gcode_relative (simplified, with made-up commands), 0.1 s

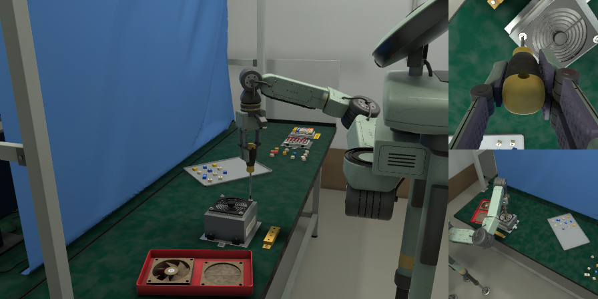R 601 -240 268, 0 0 -100, 70 72 0, 30. Base. Camera 240 1002 712, 32 -89 -31, -94 -34 -2

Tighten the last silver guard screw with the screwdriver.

G91 G1 X0.3 Y-0.4 Z0.0 A0.0 B0.1 C-12.3 S20.8
